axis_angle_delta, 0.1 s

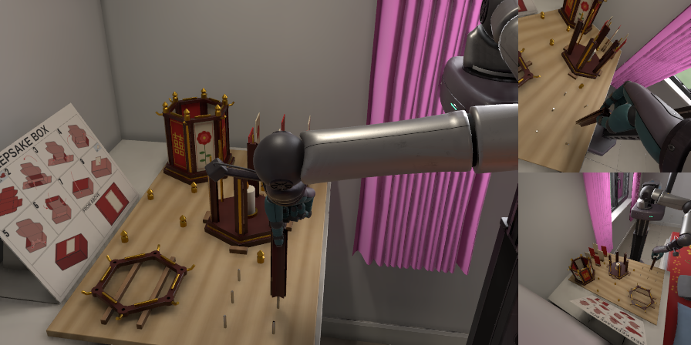R 440 210 190, 0 0 -100, -4 -100 0, 2, tips 15 35 125, 16 59 126, 7 44 64, -10 41 57, -22 41 52. Base. Camera 382 906 696, 12 -87 -48, -99 -13 0

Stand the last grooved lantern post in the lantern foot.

position: 0.0 0.0 0.0; gripper: 0.0; thumb: 0.1 1.0 -0.3; index: 0.2 -0.9 -0.4; middle: 0.0 0.1 -0.1; ring: 0.0 0.2 -0.1; little: 0.1 -0.1 0.1
base: 0.0 0.0 0.0
